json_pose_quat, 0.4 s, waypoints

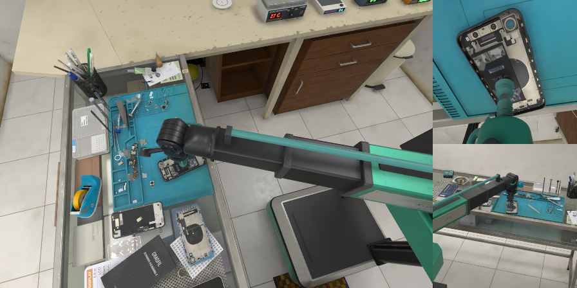R 705 -341 20, 1 -2 -100, 5 -100 2, 40. Camera 669 -93 650, -12 -41 -90, -97 26 1
{"arm": {"position": [0.705, -0.341, 0.020], "rotation": [0.008, 1.000, 0.024, 0.007], "gripper": 0.040}}

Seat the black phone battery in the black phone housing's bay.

{"arm": {"position": [0.709, -0.404, 0.050], "rotation": [0.055, 0.994, -0.010, 0.095]}}
